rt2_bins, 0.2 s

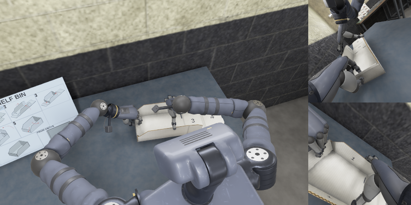R 491 -127 75, -10 2 -99, 98 -17 -10, 96, tips 15 -37 105, 21 130 107, 4 131 108, -12 131 104, -31 125 83. L 523 40 46, -1 -22 -97, 11 97 -22, 1, tips 16 -37 121, 17 -62 124, 7 -45 64, -10 -43 57, -22 -41 52. Camera -96 170 1069, 56 -20 -80, -34 -94 0

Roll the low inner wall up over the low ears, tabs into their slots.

0 128 128 128 128 128 128 0 128 128 128 128 128 128 128 128 128 128 128 128 128 128 128 128 127 124 142 126 127 251 128 128 128 128 128 128 128 128 128 128 128 128 128 128 128
